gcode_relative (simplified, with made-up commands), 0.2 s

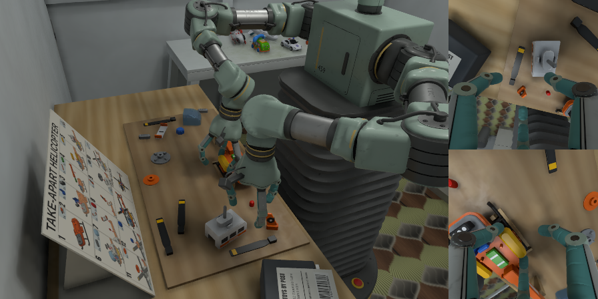R 447 0 72, 20 0 -98, 43 -90 9, 69, tips 0 -45 146, 32 18 146, -39 24 146. L 457 252 124, 2 0 -100, 73 -68 1, 79, tips 0 48 147, 41 -24 147, -41 -24 146. Base. Camera 734 745 686, -31 -75 -58, -93 37 2

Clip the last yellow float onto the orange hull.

T1 G91 G1 X0.4 Y-0.9 Z-4.7 A0.2 B0.1 C0.3 S54.4
T2 G91 G1 X0.0 Y0.0 Z0.0 A0.0 B0.0 C0.0 S79.8
